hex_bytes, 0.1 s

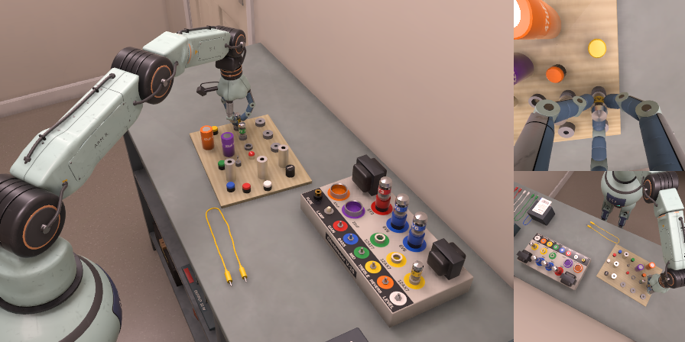R -96 901 1277, 3 100 5, 29 -6 95, 17, tips 0 -17 146, 14 8 146, -14 8 145. Base. Camera 951, -3 66 75, 100 4 0

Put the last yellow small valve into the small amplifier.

7FF8047B4800800800FEE800800800800800800800800800800800800
